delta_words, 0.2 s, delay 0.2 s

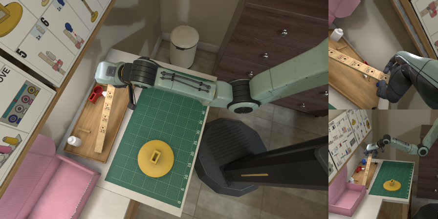R -215 644 360, -12 94 32, -96 -20 21, 12, tips 22 35 128, 23 78 130, 8 54 76, -14 52 67. Base. Camera 810, -1 94 35, 100 1 0

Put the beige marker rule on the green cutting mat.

R right 15 up 60 near 58 tipaway 16 cw 3 close 12t501511496i502490496m500499501r500499500 B500500500
